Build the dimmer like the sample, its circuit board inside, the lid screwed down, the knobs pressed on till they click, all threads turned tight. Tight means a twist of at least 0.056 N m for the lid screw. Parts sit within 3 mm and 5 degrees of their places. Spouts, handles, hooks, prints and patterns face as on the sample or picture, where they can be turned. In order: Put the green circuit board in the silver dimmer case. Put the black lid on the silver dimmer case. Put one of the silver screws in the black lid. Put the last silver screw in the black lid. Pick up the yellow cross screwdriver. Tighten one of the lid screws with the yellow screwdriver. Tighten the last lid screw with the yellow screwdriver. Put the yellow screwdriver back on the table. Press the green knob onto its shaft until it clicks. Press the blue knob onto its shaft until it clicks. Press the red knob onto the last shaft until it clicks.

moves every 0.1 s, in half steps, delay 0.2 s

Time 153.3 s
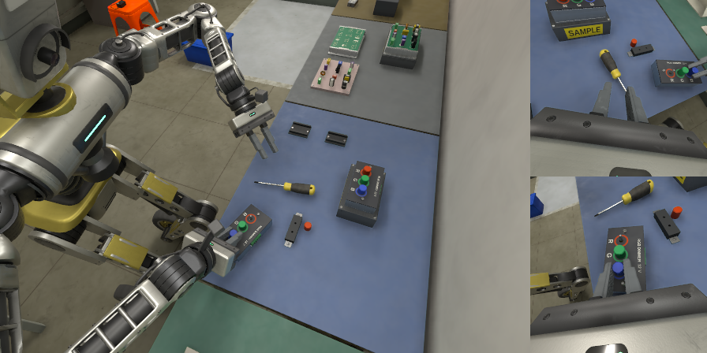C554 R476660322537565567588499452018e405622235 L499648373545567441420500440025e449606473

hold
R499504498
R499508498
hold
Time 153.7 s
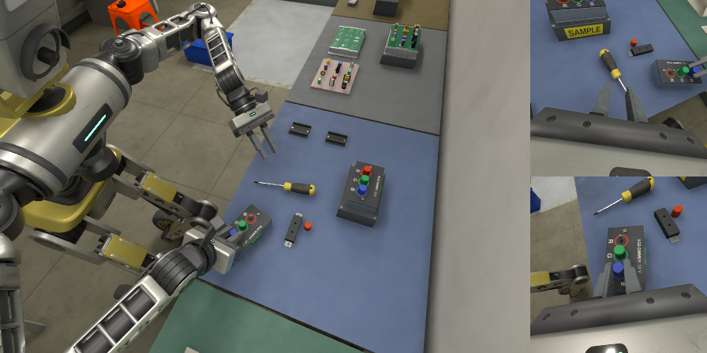C554 R476660322535568565588500452018e406621236 L499648373545567441420500440025e449606473

R500506500496502502510
R500504500496502502507
hold
hold
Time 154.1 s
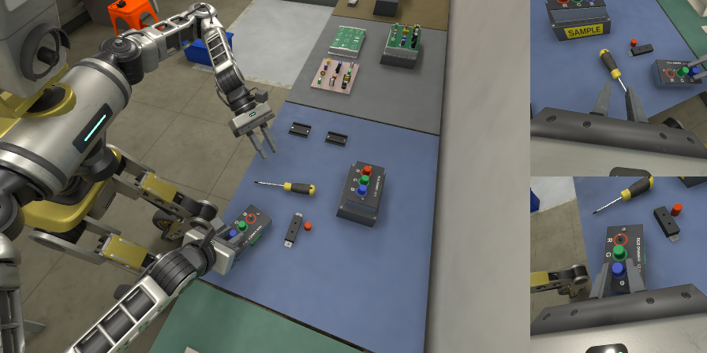C554 R476660322536568564587499452028e406621235 L499648373545567441420500440025e449606473

hold
hold
R500486500
R503466501500502500500
R520450504498516501500
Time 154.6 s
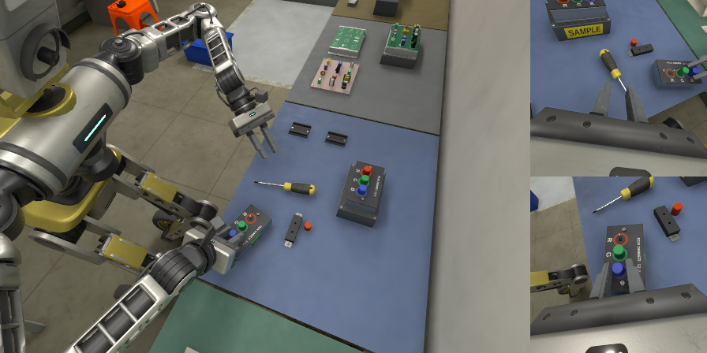C554 R476660322535569563587500452025e406621236 L499648373545567441420500440025e449606473

R537452509497532503503
R552466514495546504500
R559484515495554504500
R559494515495558504500
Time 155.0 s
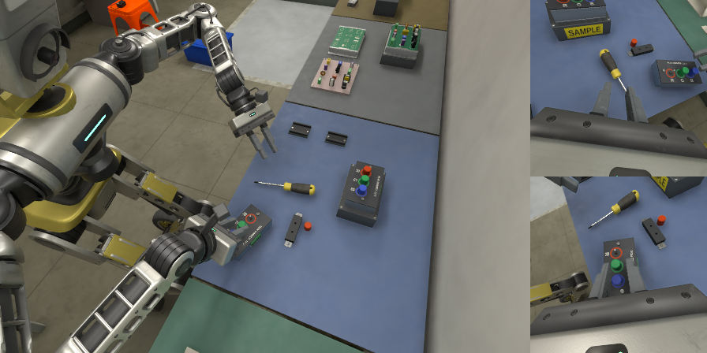C554 R481651324544570556579500439028e410619236 L499648373545567441420500440025e449606473

R556498512496560506500
R552500509497562508500e573510559
R550502508497562508503
R550502508499562507500
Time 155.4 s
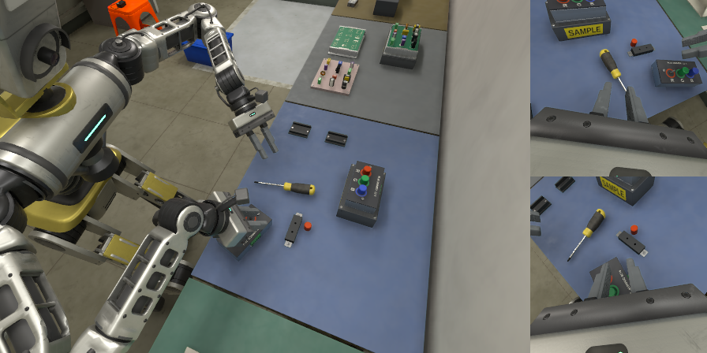C554 R494650326559574531547500412028e425623246 L499648373545567441420500440025e449606473

R550504508499560507500
R551508510499560507500
R553512511499558507500
R556520512501552506500e545492580
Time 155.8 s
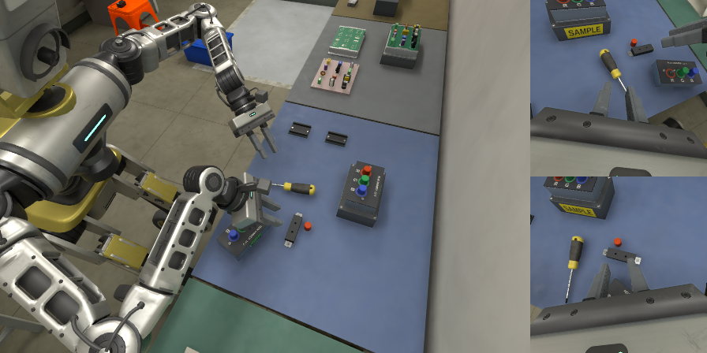C554 R503650328563577506509500400031e439624261 L499648373545567441420500440025e449606473

R558528511502542505500e538480569
R548532504502526504500e523486545
R533530500e508500523
R515520500e501504506 L500500500
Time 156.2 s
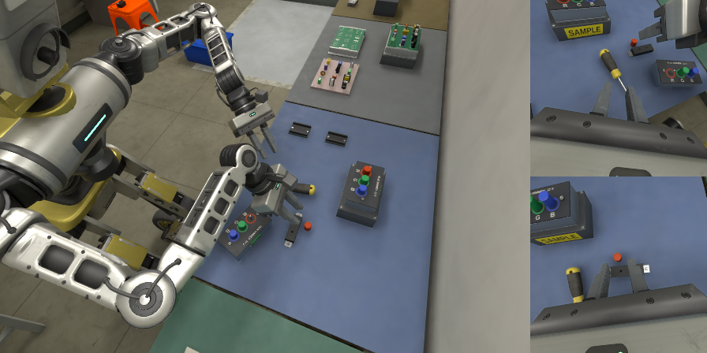C554 R516655330556581481469500405031e449622277 L499648373545567441420500440025e449606473

hold
hold
R500500500500500500500
hold
R502502499
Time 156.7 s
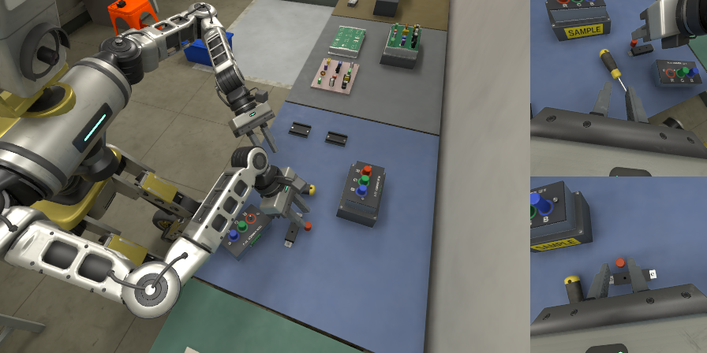C554 R519658330555581481467500405031e450622280 L499648373545567441420500440025e449606473

R511510495
R523520492
R519534494
R510542498
R504538498
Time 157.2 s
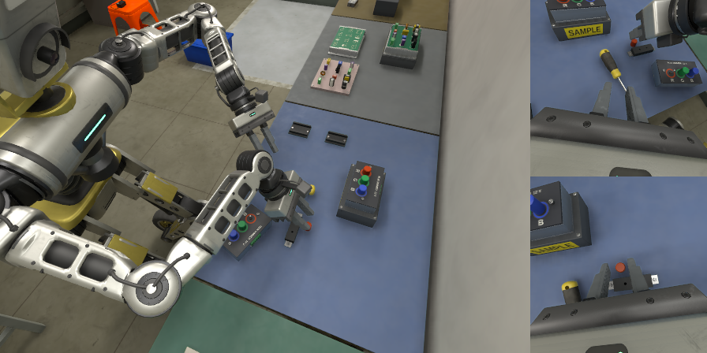C554 R522661329555581480467500406031e450623281 L499648373545567441420500440025e449606473

R502526499
R500514500
hold
hold
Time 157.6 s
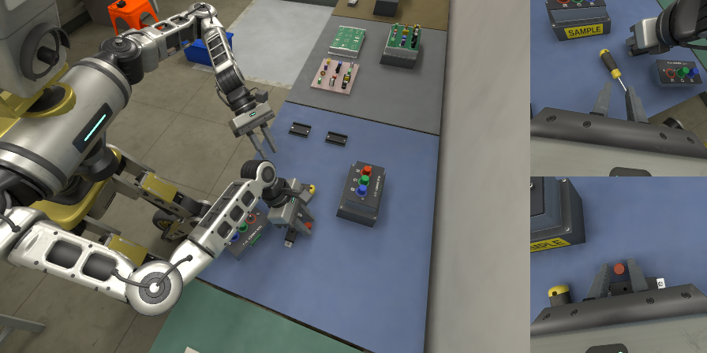C554 R523668329555581481467500405031e449626282 L499648373545567441420500440025e449606473

R500500500500500500478
hold
hold
hold
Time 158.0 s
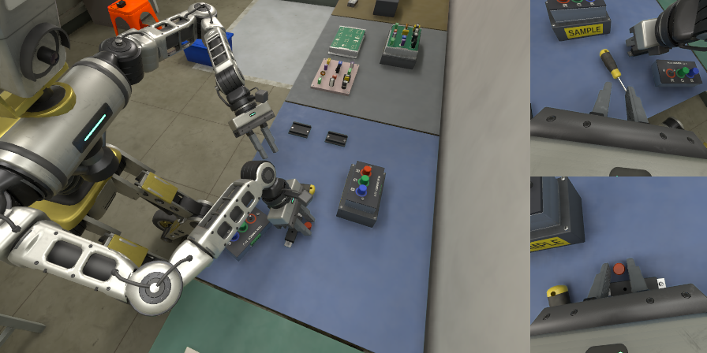C554 R523669329555581481467500405018e449626282 L499648373545567441420500440025e449606473

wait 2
R500484500
R497468499500498500500
R483454501500488500500
R465450505500474500500
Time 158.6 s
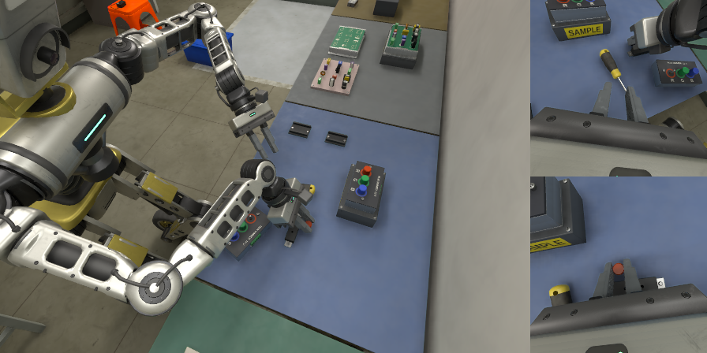C554 R523667329556581481467500405018e449626282 L499648373545567441420500440025e449606473

R449456508500462500500
R440468508500454500500
R438478508500450500500
R437482511500448500500
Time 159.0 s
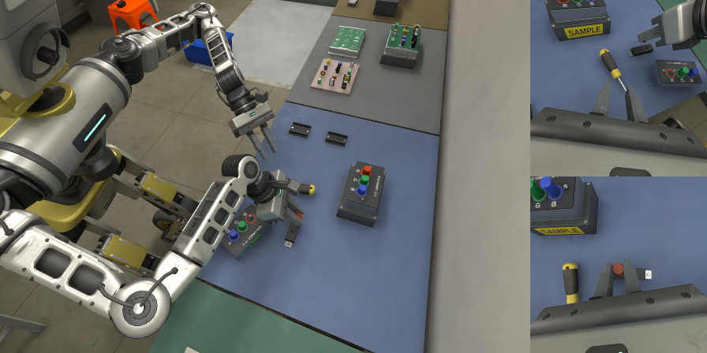C554 R515657330559581493488500401018e448622274 L499648373545567441420500440025e449606473

R434484510500448500500
R432484509501452502500
R426490507501458502500
R425496508500466500500
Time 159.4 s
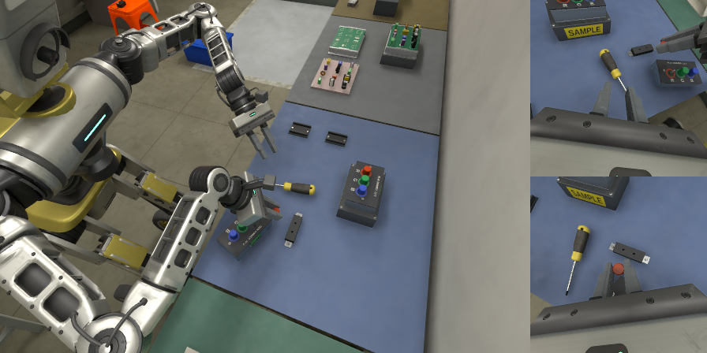C554 R501653332558580515525499403018e441621261 L499648373545567441420500440025e449606473

R443508504500480500500
R468518501
R487516501
hold
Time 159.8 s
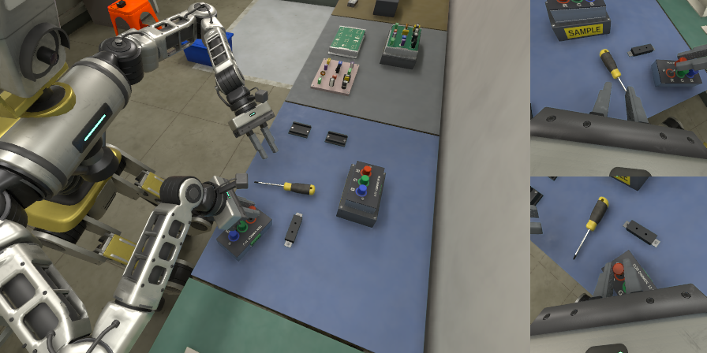C554 R488653333553581526544500410018e434621253 L499648373545567441420500440025e449606473

hold
hold
R502504499
R502508499
R500512500
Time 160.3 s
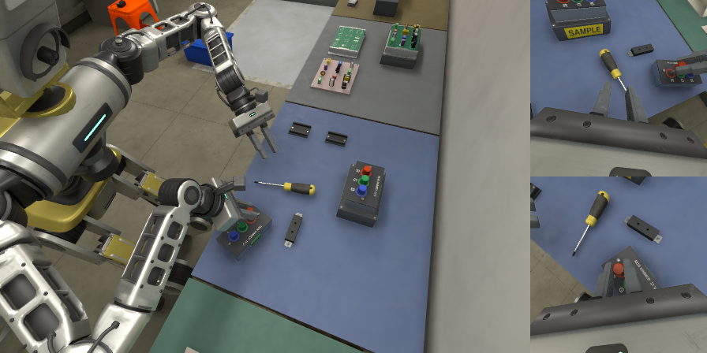C554 R487655333553581526544500410018e433622252 L499648373545567441420500440025e449606473

R500512500
R500512500
R500512500
R500518500
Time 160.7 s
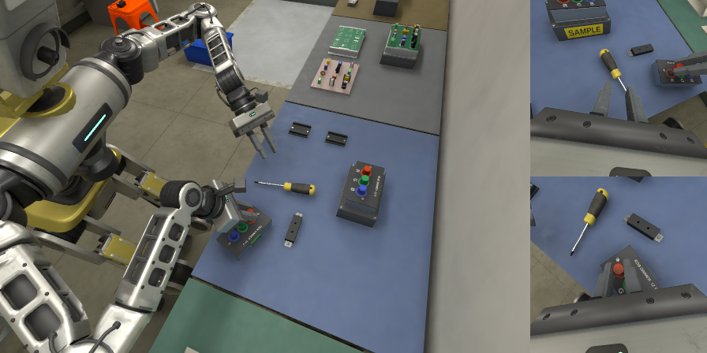C554 R487657333553581526544500410018e432623252 L499648373545567441420500440025e449606473

R500524500
R500532500e496508500
R500536500
R500548500
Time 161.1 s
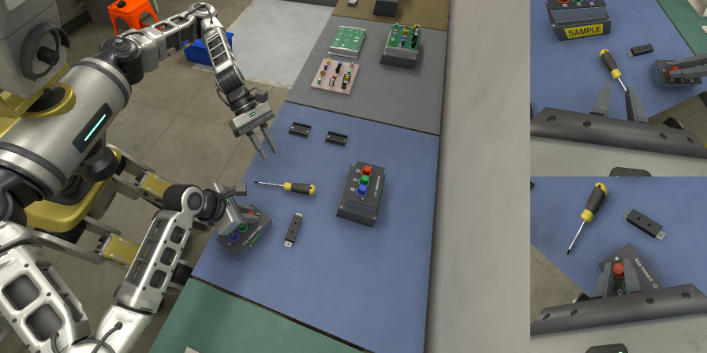C554 R487660334553581526544500410018e431625253 L499648373545567441420500440025e449606473

R499558498
R499560498
hold
hold
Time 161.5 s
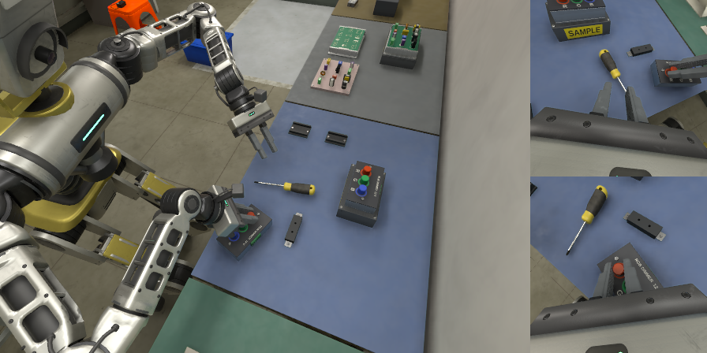C554 R487660334557578527545499410018e430625252 L498648373545567441420500440025e449605473

R499550498
R499542498
R500528500
R500516500
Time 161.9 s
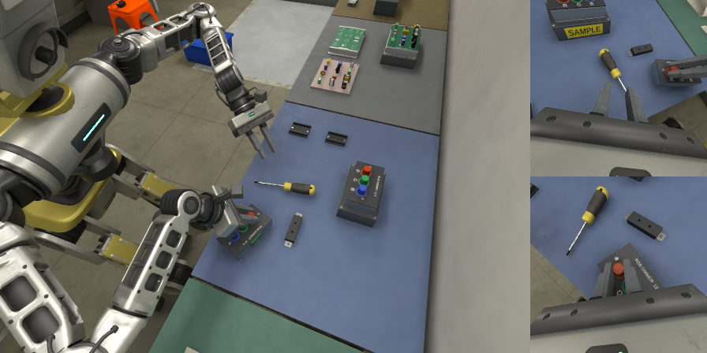C554 R487660334557577528545499411018e430626251 L498648373545567441420500440025e449606473

R500506500
R500498500
hold
R501498502
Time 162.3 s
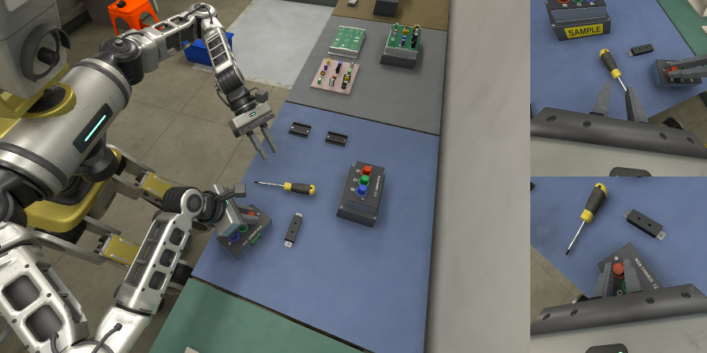C554 R487660334554580527544500410018e431625252 L499648373545567441420500440025e449606473

hold
R500498500
hold
hold
R500504500
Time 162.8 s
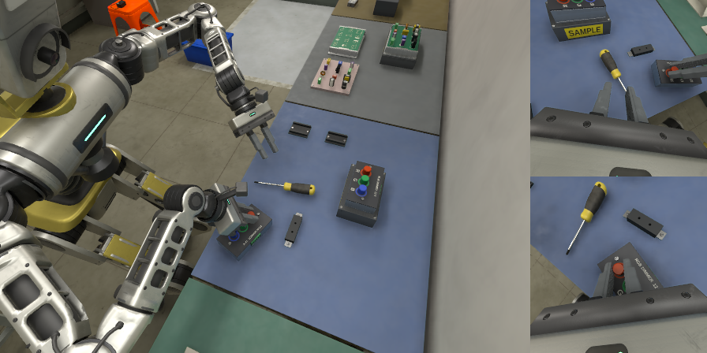C554 R487660334553581526544500410018e432625253 L499648373545567441420500440025e449606473

R500506500
hold
R500504500498500501510
R500504500498500501507
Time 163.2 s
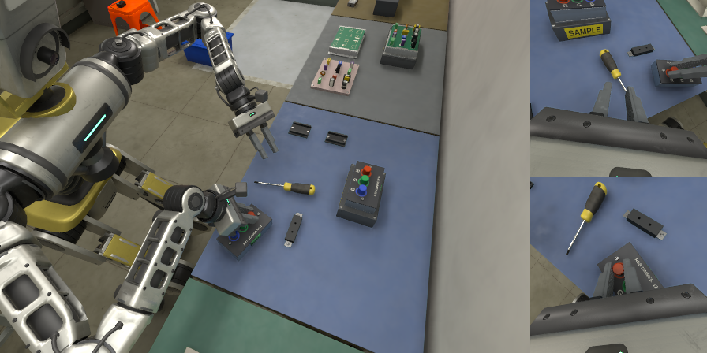C554 R487660334553580526544500410018e432625253 L499648373545567441420500440025e449606473

hold
hold
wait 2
R500486500
R499468498500500500505
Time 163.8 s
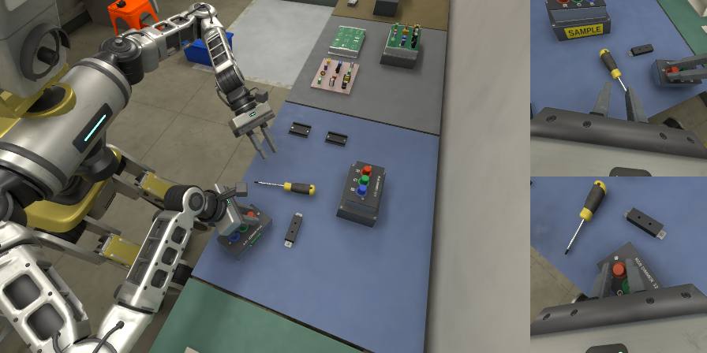C554 R487661334553581526544499410025e432625253 L499648373545567441420500440025e449606473

R496448482502500499500
R493438461503500497515
R489452428505500491500
R486476401506498489515e401472422
